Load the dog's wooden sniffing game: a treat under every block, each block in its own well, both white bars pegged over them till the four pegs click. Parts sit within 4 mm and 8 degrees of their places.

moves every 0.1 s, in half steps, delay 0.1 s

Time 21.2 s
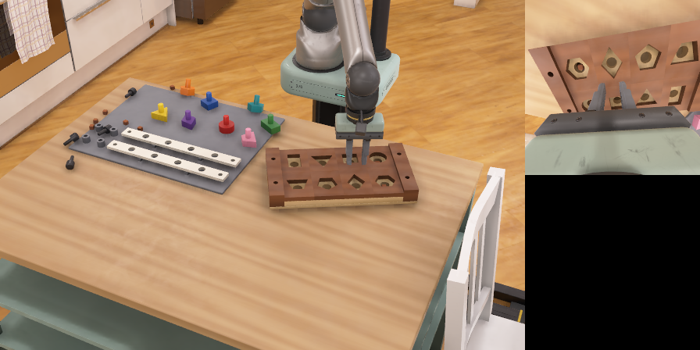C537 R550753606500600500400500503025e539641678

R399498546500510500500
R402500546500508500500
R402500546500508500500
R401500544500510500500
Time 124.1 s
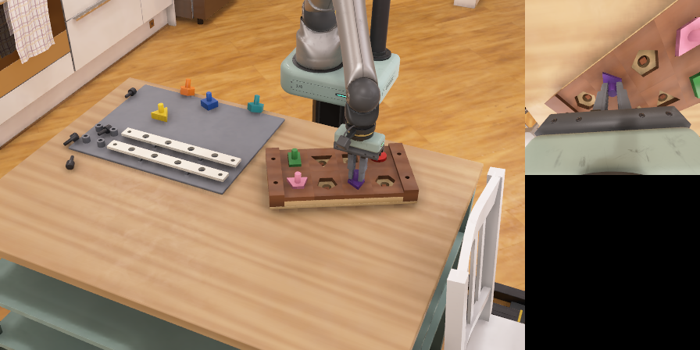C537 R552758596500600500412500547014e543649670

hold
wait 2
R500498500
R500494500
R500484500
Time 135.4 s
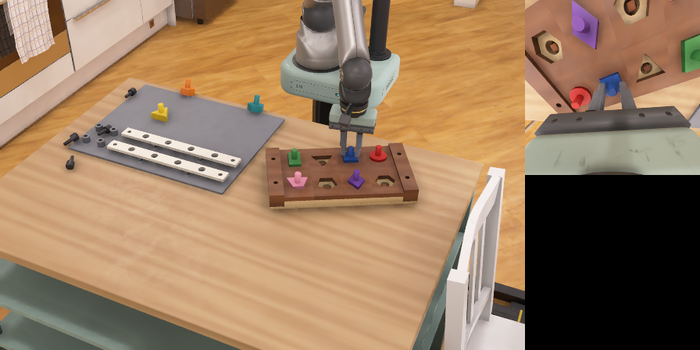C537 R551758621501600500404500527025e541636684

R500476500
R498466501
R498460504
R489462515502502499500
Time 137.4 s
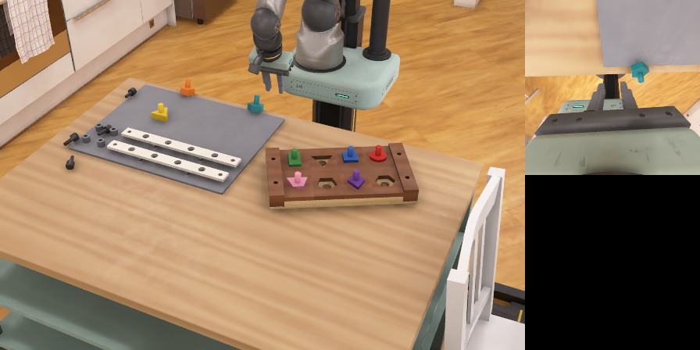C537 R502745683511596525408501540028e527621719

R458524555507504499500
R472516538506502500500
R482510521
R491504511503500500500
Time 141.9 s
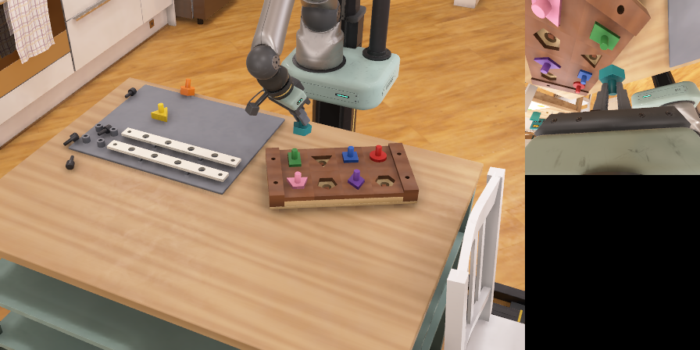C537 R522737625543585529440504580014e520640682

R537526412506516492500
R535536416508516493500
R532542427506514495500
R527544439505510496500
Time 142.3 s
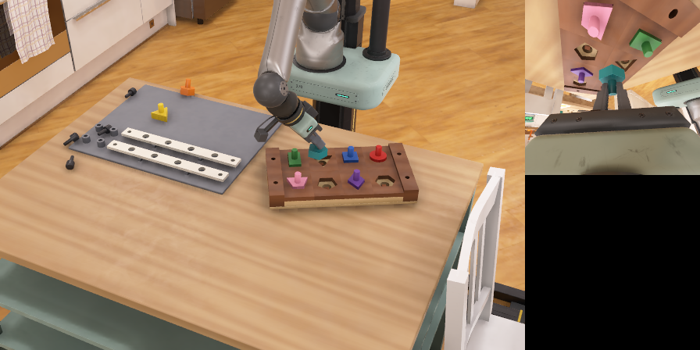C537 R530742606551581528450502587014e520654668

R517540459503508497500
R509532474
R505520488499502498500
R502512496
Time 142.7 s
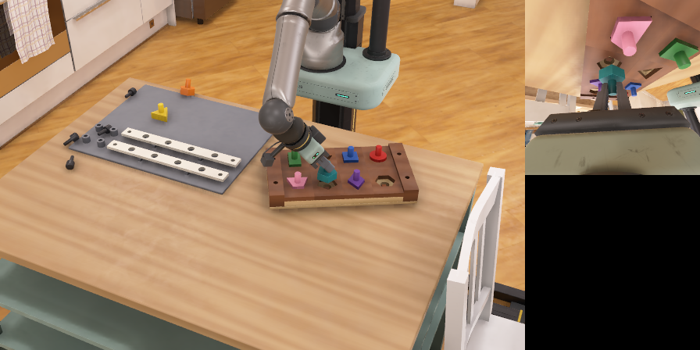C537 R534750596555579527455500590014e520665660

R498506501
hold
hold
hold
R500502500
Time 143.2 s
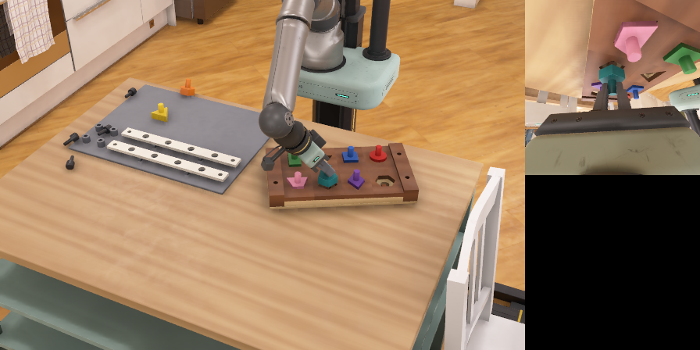C537 R535752595555579527456501590014e520666659

R498506501502502499500
R498510501
R500510500
R500510500
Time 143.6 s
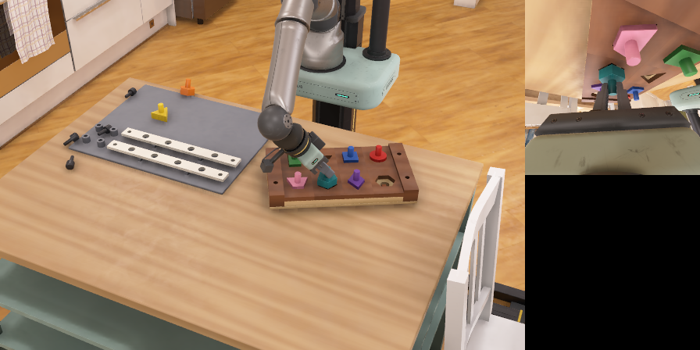C537 R534753595556579527457500590014e519667659

R500510500
R500512500
R500512500
R500510500
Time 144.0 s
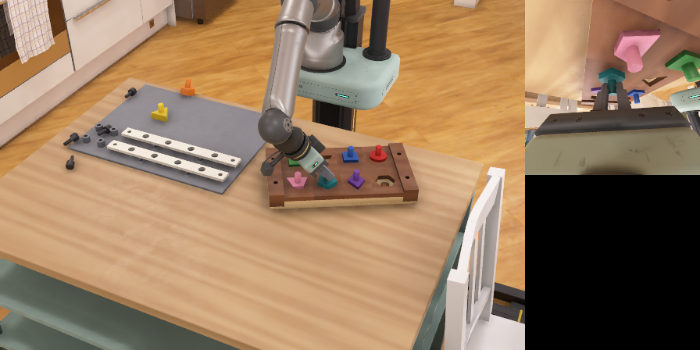C537 R535756595556579527457500590014e519668658

R500506500
hold
hold
R500504500500500500511
hold
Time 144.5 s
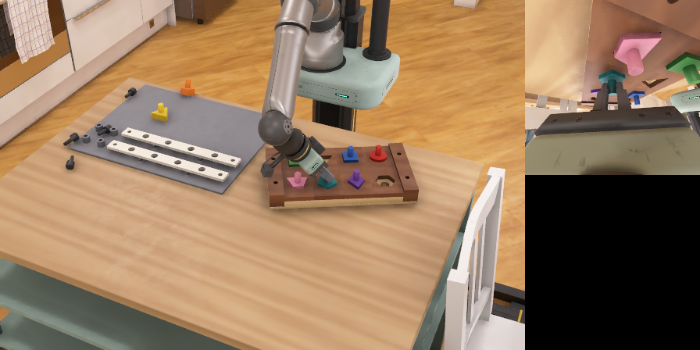C537 R535757595556579527457500590014e519669658

hold
hold
R500496500
R500494500
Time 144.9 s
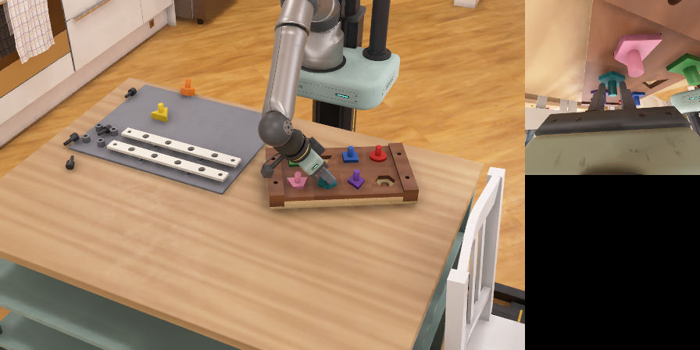C537 R535757595556579527457500590025e519669658

R500486500
R500478500
R497468500
R496460501
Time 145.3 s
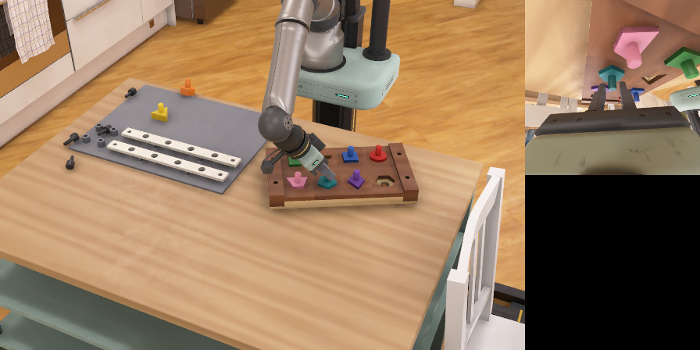C537 R535753595556579527457500590025e519667659

R489458509500500503500
R477460520500502506500
R460464533499504508503e502456530
R442468546499504508500e498450537
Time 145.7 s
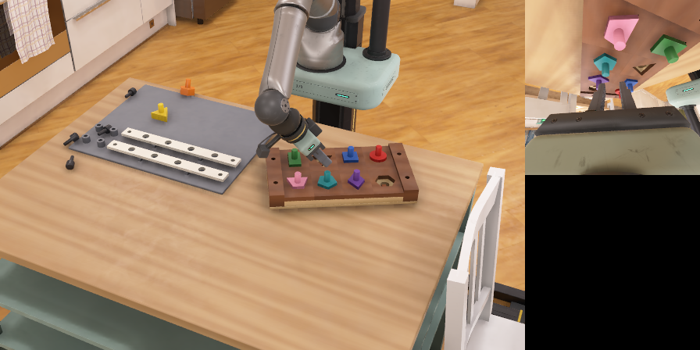C537 R531744598554580526458500591025e519661663

R431474558499506511500
R419482566499506514500
R417488570498506515500
R415494569498506515500
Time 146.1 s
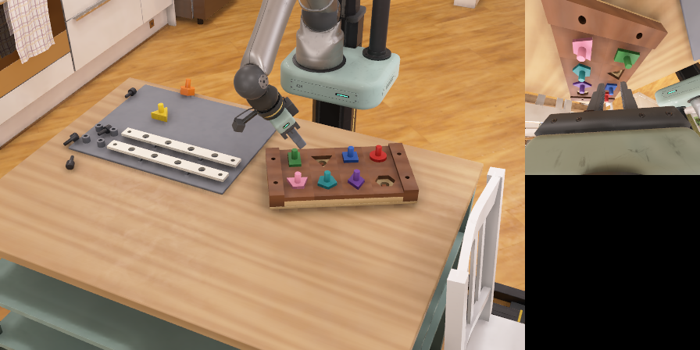C537 R515740611547585522462497592028e518650672

R415498569498506515500
R413500568498508515500
R415500569498508515500
R415502569498508515500
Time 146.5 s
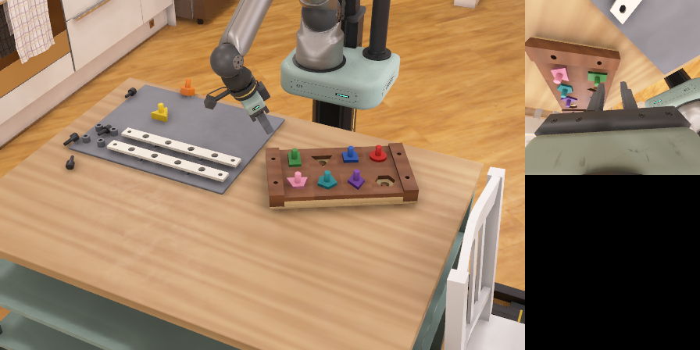C537 R496739627538591517468495595028e515641682

R416502568498508515500
R415500569498508515500
R415500569498506515500
R415502569498506515500
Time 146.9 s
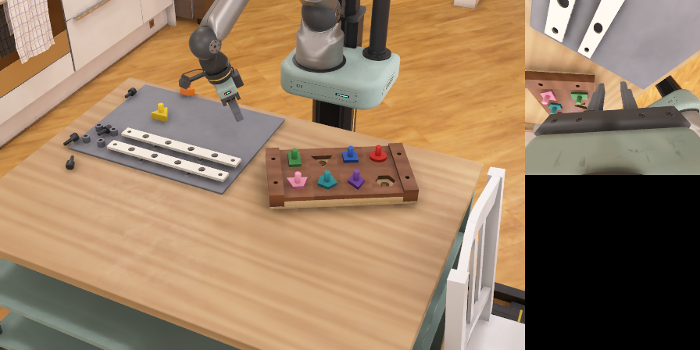C537 R477739642528595513474494596028e512636690

R415502569498508515500
R415500569496510514500
R413500568496508514500
R415502569496508514500
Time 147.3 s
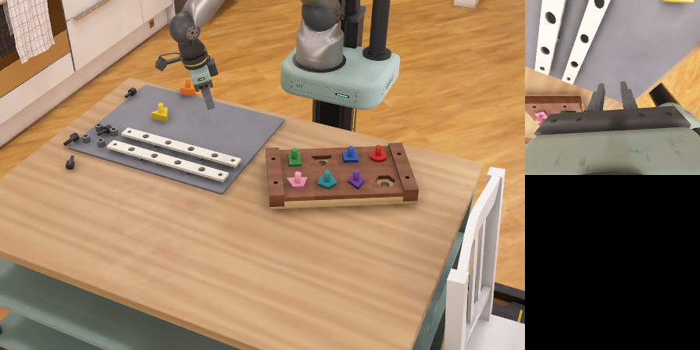C537 R458740657519598509481495598028e508634696

R416508568495508515500
R418514567495508515500
R421526564496508514500
R422536563495508512500
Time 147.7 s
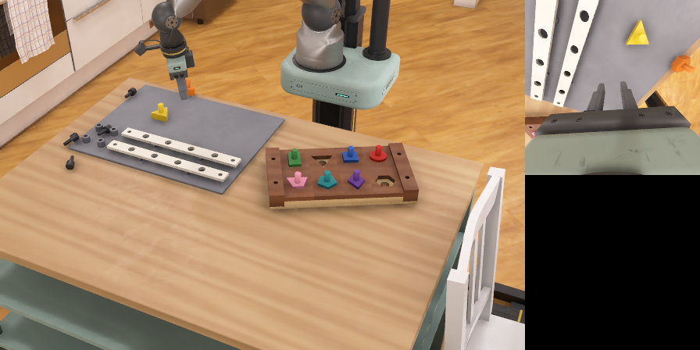C537 R439742672509600504487497599028e503633701

R430540556496506511500
R443538547498506510500
R458528534497504508500
R473518521497502505500
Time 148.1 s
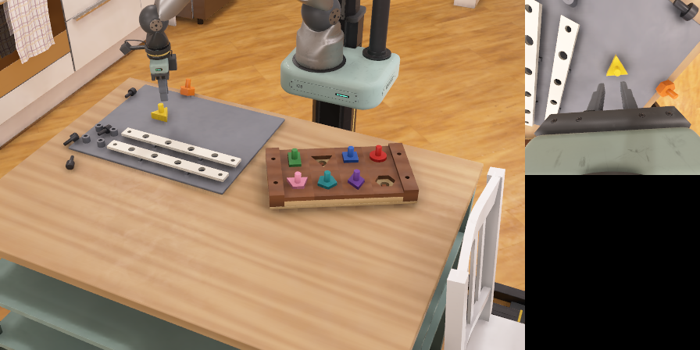C537 R425750683501600501492499600028e495637703

R486510512
hold
hold
hold
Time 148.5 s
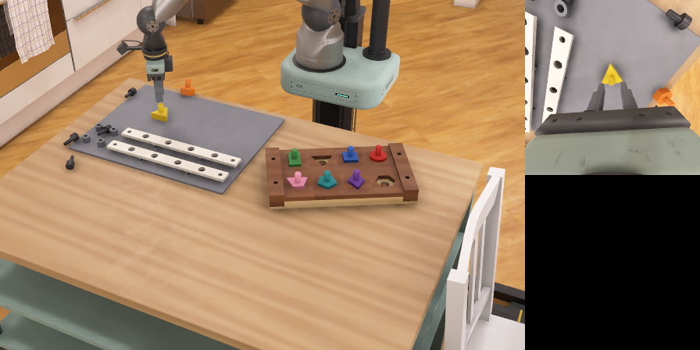C537 R422752685500600500493500600028e492638703

R499506498
R499514498
R500526497
R500534497500502500500
R499536498
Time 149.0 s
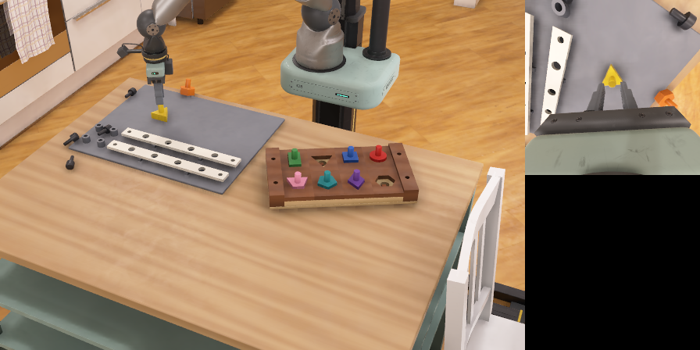C537 R422755685500600500493500600028e491640703

R500534500
R500522500
R500512500
R500506500
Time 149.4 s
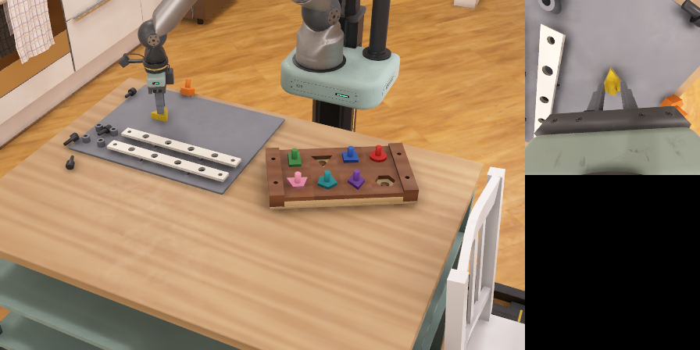C537 R422762685500600500494500600028e487643701

hold
hold
R500498500499500498472
hold
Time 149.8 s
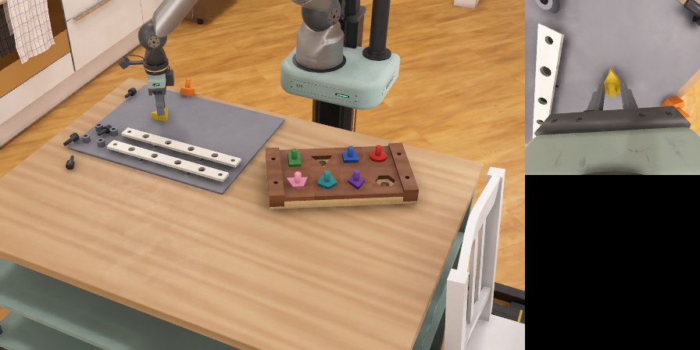C537 R422763685500600500494500600028e487643701

hold
hold
hold
R500498500
R500492500
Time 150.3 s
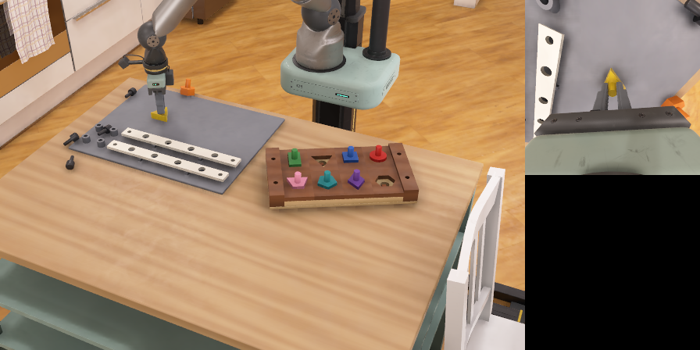C537 R422763685500600500494500600014e487643701

R503482497
R507470496500496500500
R518458490500492500500
R530446482500488500500
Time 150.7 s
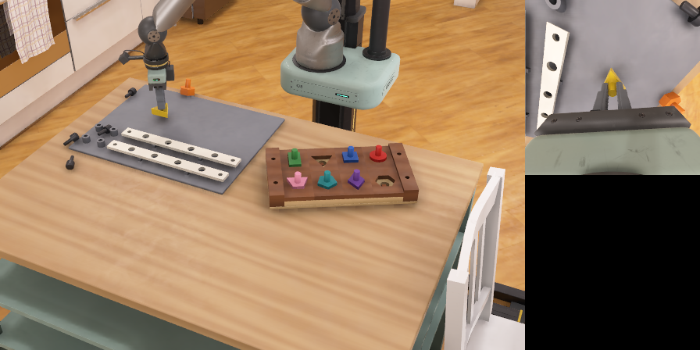C537 R423758684500600500492500600014e489641702

R544436472500482500500
R556432467500478500500
R565434462500474500500
R569440458500472500500
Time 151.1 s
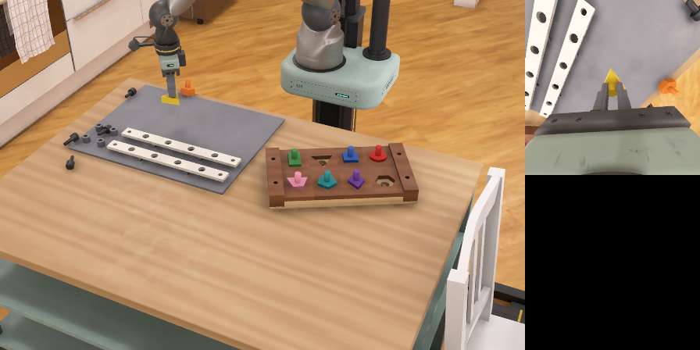C537 R434744678500600499478500597014e500633705

R577454454502470499500
R583470452502468499500
R587484448500466500500
R590494445500464500500
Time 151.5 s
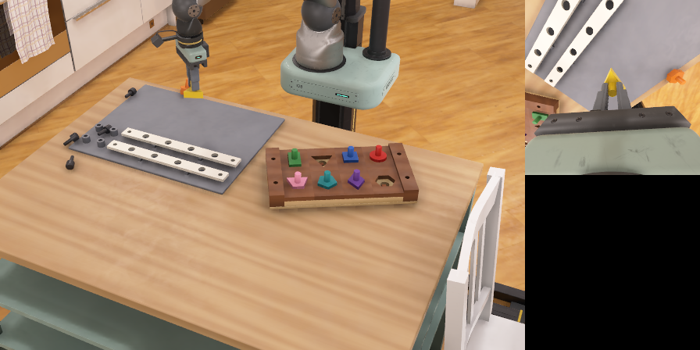C537 R451735668500600500455500589014e512627710

R590500445500462500500
R590500445499462498500
R592500444499464498500
R592500444502464499500
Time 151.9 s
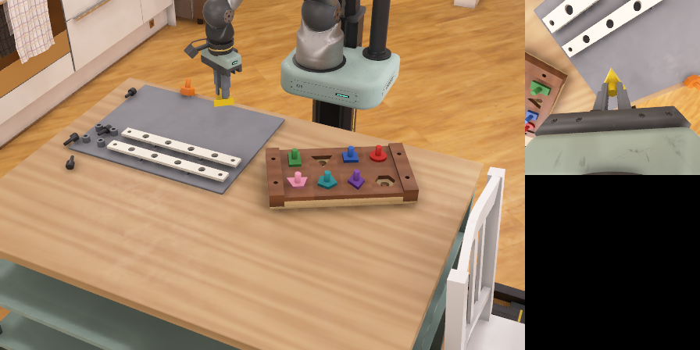C537 R471734656500600500432500573014e520624711

R593500445502462499500
R593500445500462500500
R592500444499464498500
R592500444499464498500
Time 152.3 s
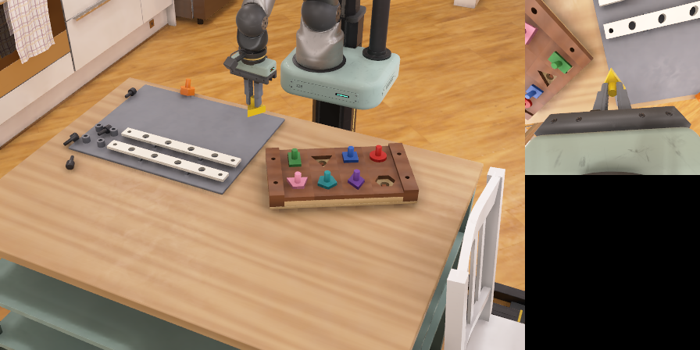C537 R492734644500600500414500551014e525624710

R590504445500464500500
R591508447500464500500
R589518446500464500500
R586526449499464498500
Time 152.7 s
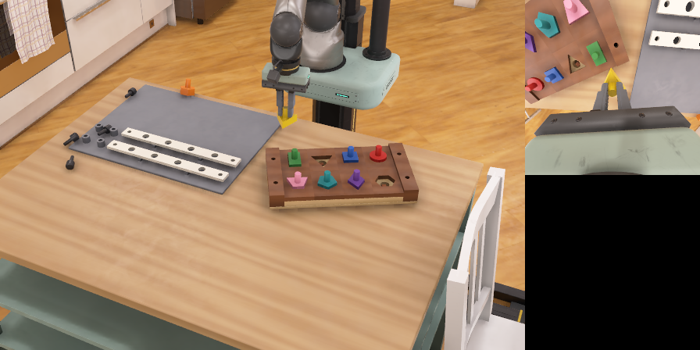C537 R512736632500600500403500525014e529625705

R578534450499468498500
R569542458500472500500
R555546468500478500500
R538546477499484498500
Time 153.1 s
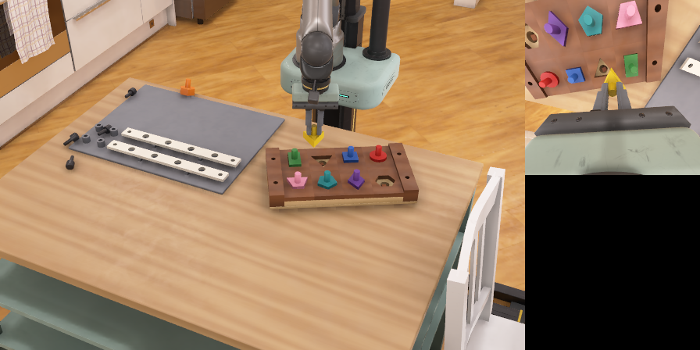C537 R528744622500600501400500502014e532629695

R521540487499492498500
R509534495
R502522499
R500514500
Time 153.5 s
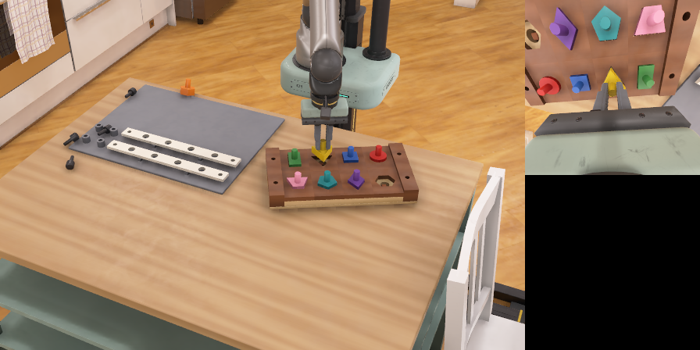C537 R533752620500600500400500497014e532634688

hold
hold
hold
R500500500500498500500
R500504503498498501500
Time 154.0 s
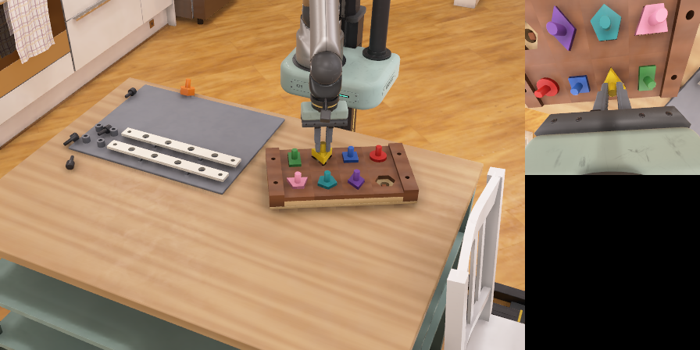C537 R533753620500600500400500497014e532634687

R500506506
R500508503
R500512500
R500512500
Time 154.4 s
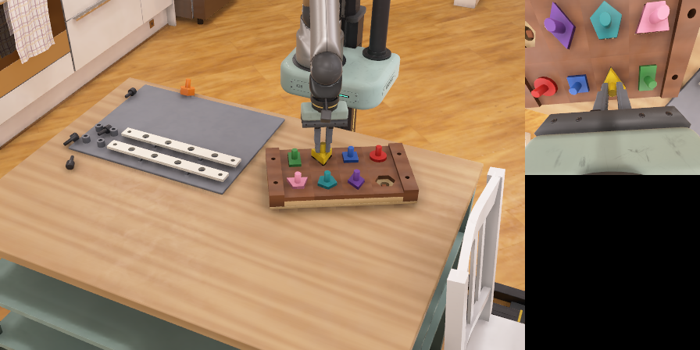C537 R532755620500600499400500496014e532634687

R500510500
R500512500
R500512500
hold
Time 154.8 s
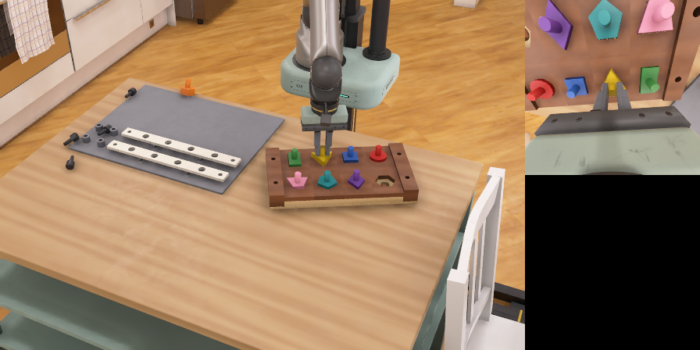C537 R533757620500600499400500496014e532635685

hold
hold
R500500500500500500511
hold
hold
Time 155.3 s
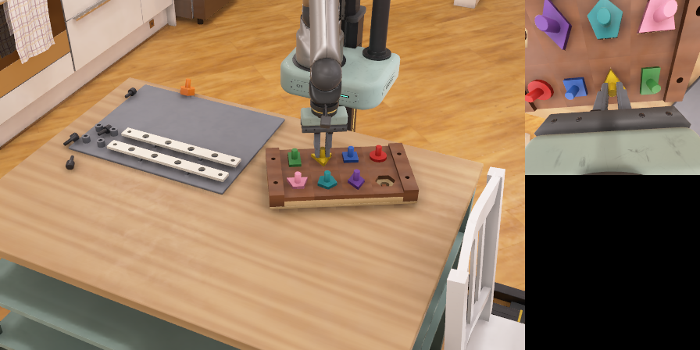C537 R532758620500600499400500496016e532636685

hold
hold
R500496500
R500488500
R500480500
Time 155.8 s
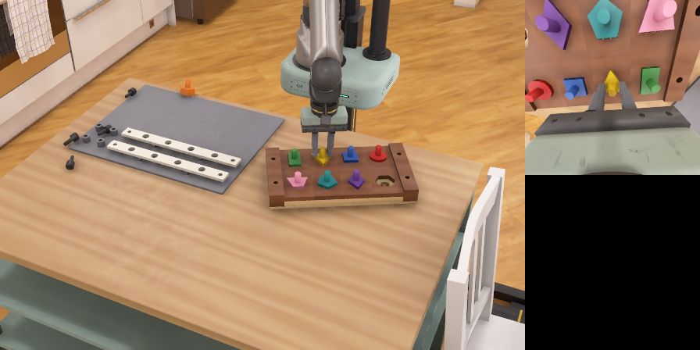C537 R532757620500600499400500496025e532636685

R500472500
R498464501
R494462508500502500500
R485466519500504500500
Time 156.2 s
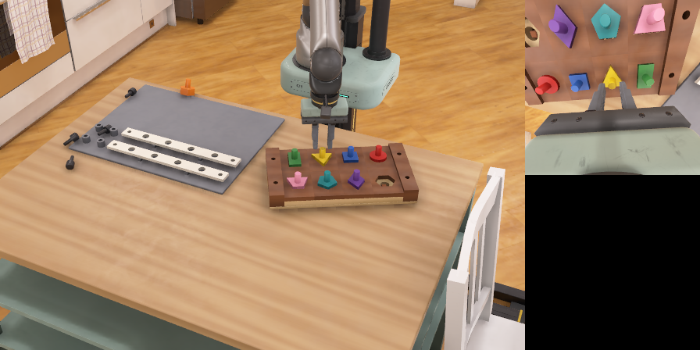C537 R532751620500600499400500496025e532633688

R470470532500506500503
R454476548500508500500
R442482564499510498500
R434488574499512498500
